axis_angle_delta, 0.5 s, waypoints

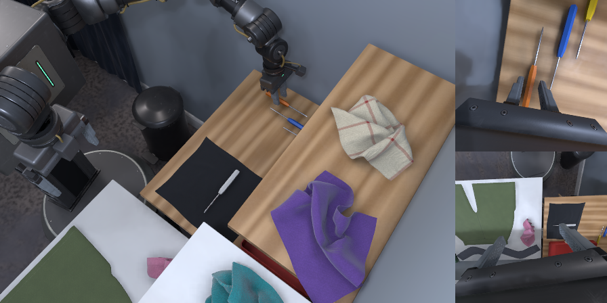R 438 -128 1208, 0 0 -100, 0 100 0, 110. L 661 459 825, 25 -5 -97, -21 -98 0, 31. Base. Camera 858 -269 1842, -23 41 -88, 90 44 -3

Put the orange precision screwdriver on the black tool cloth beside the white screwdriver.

right position: 0.0 0.0 0.0
left position: 0.0 0.0 -0.8; rotation: -0.33 0.12 0.94 0.7; gripper: 2.3
base: 0.0 0.0 0.1
